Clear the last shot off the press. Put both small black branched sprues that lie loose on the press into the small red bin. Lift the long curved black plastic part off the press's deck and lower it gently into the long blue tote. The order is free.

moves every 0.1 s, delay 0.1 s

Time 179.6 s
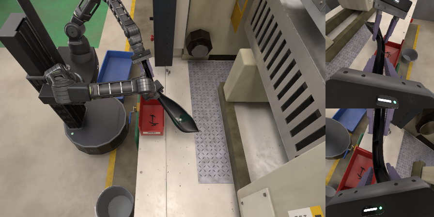C558 R493734417519586548577457547051e395675377 L481728440535570438407525475032e407657548

hold
hold
hold
R498494498
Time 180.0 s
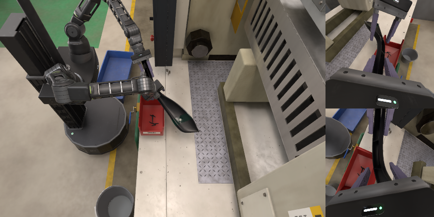C558 R493734417519586547577457548068e395675377 L481728440535570438407525475032e407657547

R496485493
R494476487500502499500 L498497501499499501500
R492470481499505499500 L496496500498499505500
R492473479499509499500 L492495498495498509500
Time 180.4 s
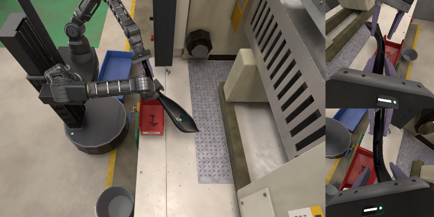C558 R491727412521586546578457546068e391671377 L481727440534571438406523474032e408658548

R495482479498513498500 L490495497493496512500
R497489479497516498500 L488494495493495514500
R498491477497517499500e483487502 L487492495492495515500e508510507
R499493476497517500500e486492500 L488491496491494515500e505507506
